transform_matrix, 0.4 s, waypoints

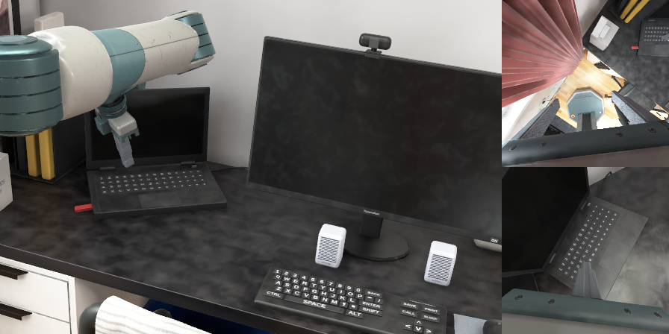R 699 -571 108, 23 -27 -94, -96 -21 -18, 0. L 517 -73 460, 0 0 -100, 0 -100 0, 128. Camera -749 -136 851, 79 -43 -44, -44 -89 7
right matrix: 0.146 -0.962 0.230 0.699 -0.942 -0.207 -0.266 -0.571 0.303 -0.178 -0.936 0.108; gripper: 0.000
left matrix: 1.000 -0.001 -0.003 0.517 -0.001 -1.000 0.001 -0.073 -0.003 -0.001 -1.000 0.460; gripper: 0.128

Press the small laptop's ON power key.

right matrix: 0.364 -0.818 0.445 0.733 -0.633 -0.568 -0.527 -0.713 0.684 -0.090 -0.724 0.127
left matrix: 1.000 -0.001 -0.002 0.518 -0.001 -1.000 0.000 -0.073 -0.002 0.000 -1.000 0.460
